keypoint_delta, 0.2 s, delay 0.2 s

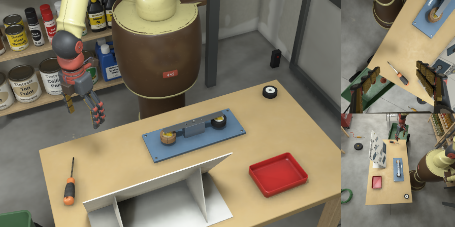R -313 949 973, -1 100 0, 84 0 -54, 104. Base. Camera 1166, -3 70 72, 100 4 0

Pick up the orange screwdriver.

R481531451585500525416498471 B500500500
